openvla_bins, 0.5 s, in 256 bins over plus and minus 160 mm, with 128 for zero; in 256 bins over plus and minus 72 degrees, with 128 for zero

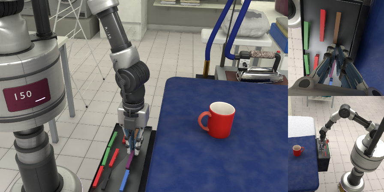R -31 160 896, 0 83 55, 97 13 -20, 10. Camera 1471, 1 -86 -51

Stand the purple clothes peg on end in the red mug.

152 82 102 139 144 127 1
